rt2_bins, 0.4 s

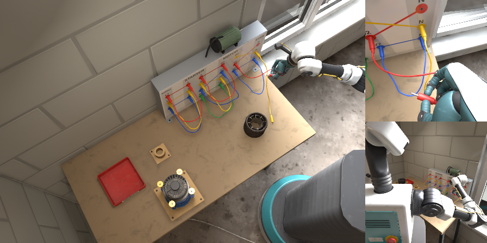R 460 -453 190, 29 52 -80, 11 -85 -51, 1, tips 17 35 106, 19 56 108, 7 45 62, -11 43 56, -22 42 51. Base. Camera 642 347 1418, 13 -37 -92, -97 -23 -5

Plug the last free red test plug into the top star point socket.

0 140 102 140 150 117 50 255 128 128 128 128 128 128 128 128 128 128 128 128 128 128 128 128 128 128
